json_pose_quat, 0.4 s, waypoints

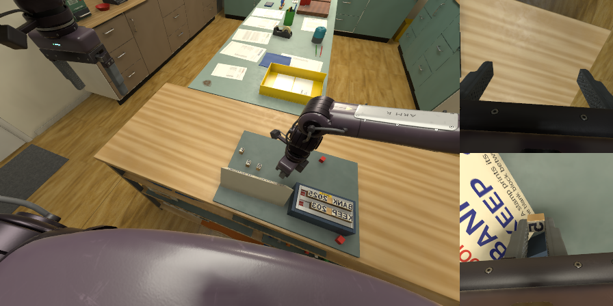R 451 -129 91, 0 0 -100, 84 -54 0, 21. L 432 398 397, 0 0 -100, 0 100 0, 110. Base. Camera 126 15 660, 55 10 -83, 19 -98 0
{"right": {"position": [0.451, -0.129, 0.091], "rotation": [0.001, -0.878, -0.479, -0.002], "gripper": 0.021}, "left": {"position": [0.432, 0.398, 0.397], "rotation": [0.001, -0.001, -1.000, 0.001], "gripper": 0.110}, "base": [0.000, 0.000, 0.000]}

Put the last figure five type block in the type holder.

{"right": {"position": [0.424, -0.150, 0.128], "rotation": [0.001, -0.994, -0.110, 0.000], "gripper": 0.011}, "left": {"rotation": [0.001, 0.000, -1.000, 0.001]}}
